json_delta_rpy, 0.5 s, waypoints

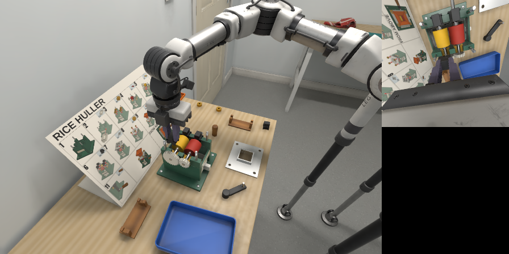R 773 40 191, 0 0 -100, -94 34 0, 17. Base. Camera 669 437 614, 8 -71 -69, -100 -9 -2

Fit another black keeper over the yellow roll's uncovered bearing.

{"arm": {"position": {"x": -0.3, "y": 1.1, "z": -37.6}, "rotation": {"roll": 0.1, "pitch": 0.0, "yaw": 0.0}, "grip": 0.00}, "base": {"forward": 0.0, "left": -0.1, "turn_left": 0.0}}
